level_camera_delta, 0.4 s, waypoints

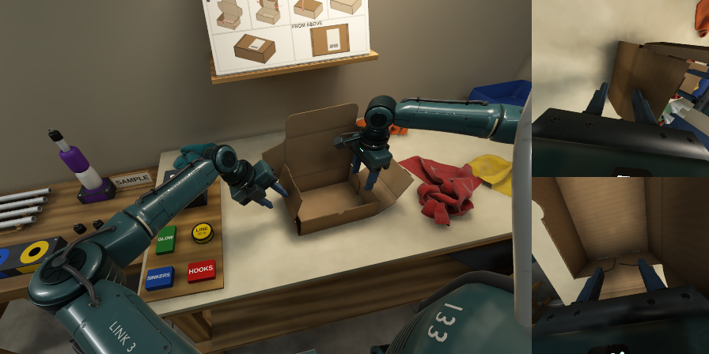R 240 519 506, 0 100 -1, -28 1 96, 60. L -8 508 433, 55 82 16, 79 -57 20, 42. Base. Camera 600, -5 70 71, 100 7 0

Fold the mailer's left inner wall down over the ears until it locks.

R502512500499500499501 L544507512500499501501
